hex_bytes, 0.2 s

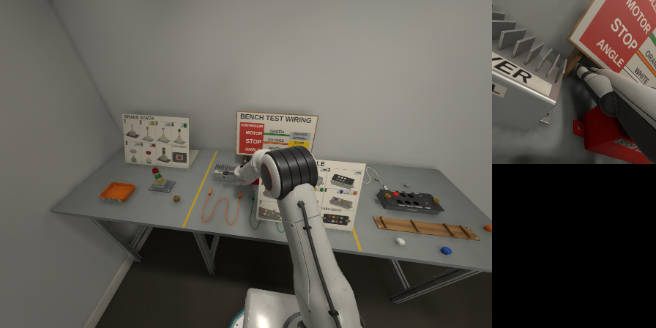R 42 750 745, 11 96 26, 27 -28 92, 41, tips 78 148 105, 38 204 138, 6 217 144, -25 206 138, -57 175 120. Base. Head 8 41. Camera 1578, 0 66 75, 100 0 0

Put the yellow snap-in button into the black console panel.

7FD83082281F7FC7FAB1B800800800800800800800800800800800800800800800800800800800800
